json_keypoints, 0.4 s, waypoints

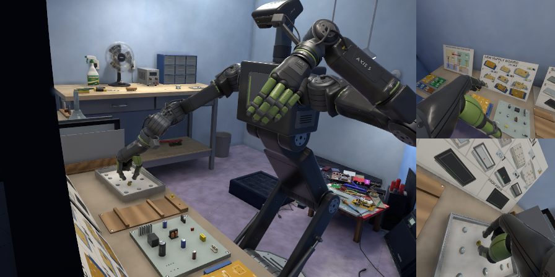R 548 -169 49, -6 -13 -99, 93 -37 -1, 9, tips 15 30 124, 15 64 126, 6 44 74, -10 40 66, -21 39 59. L 438 329 387, 35 -42 -83, -76 -65 1, 96, tips 15 12 123, 21 -106 124, 4 -106 125, -13 -107 122, -28 -104 102. Base. Camera 919 828 513, -55 -78 -29, -82 56 5
{"right": {"points": [555.6, -153.0, 167.2, 534.3, -163.2, 48.7, 561.5, -174.1, 48.3], "thumb": [14.8, 29.6, 124.1], "index": [15.1, 64.1, 125.5], "middle": [6.1, 43.7, 73.9], "ring": [-10.2, 40.2, 65.8], "little": [-21.4, 38.7, 59.3]}, "left": {"points": [395.5, 380.0, 487.6, 394.2, 291.6, 387.8, 482.0, 367.4, 386.9], "thumb": [15.0, 12.0, 123.1], "index": [21.1, -105.7, 124.2], "middle": [4.0, -106.2, 125.3], "ring": [-12.5, -106.9, 121.5], "little": [-28.1, -104.4, 102.2]}, "base": [0.0, 0.0, 0.000]}

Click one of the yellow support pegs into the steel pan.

{"right": {"points": [542.7, -213.6, 167.6, 532.4, -175.8, 53.3, 560.9, -182.0, 52.4], "thumb": [14.8, 29.8, 124.1], "index": [14.5, 64.3, 125.5], "middle": [6.0, 43.9, 74.0], "ring": [-10.3, 40.2, 65.8], "little": [-21.1, 38.7, 59.5]}, "left": {"points": [395.3, 379.5, 487.8, 394.0, 291.2, 388.0, 481.8, 367.0, 387.2]}}
